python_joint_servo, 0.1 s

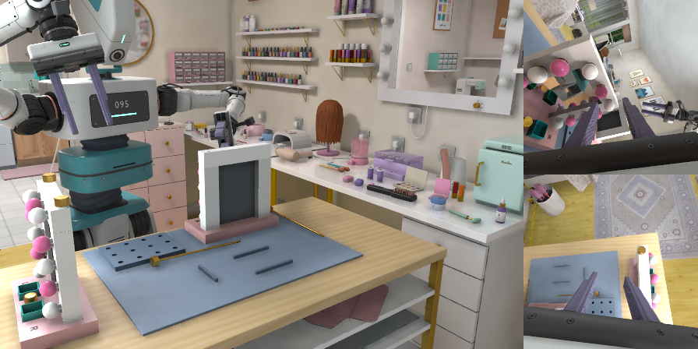R joints 133 53 -101 87 -80 93 -118, 538 -330 367, 44 0 -90, -43 -88 -21, 55. L joints 84 82 -100 138 -60 -9 -141, 453 114 245, 64 -77 -6, -7 -14 99, 50. Torso joints 365. Base. Camera 1338 -791 503, -61 75 -27, 78 63 1
right.servo_j([2.325, 0.924, -1.762, 1.513, -1.395, 1.632, -2.066])
right.gripper.move(0.055)
left.servo_j([1.461, 1.439, -1.742, 2.401, -1.041, -0.155, -2.455])
left.gripper.move(0.050)
torso.move(0.365)
base.move(0.000, 0.000, 0.000)

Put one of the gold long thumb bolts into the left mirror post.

right.servo_j([2.326, 0.923, -1.762, 1.513, -1.395, 1.633, -2.066])
left.servo_j([1.441, 1.445, -1.673, 2.386, -1.096, -0.076, -2.408])
left.gripper.move(0.038)
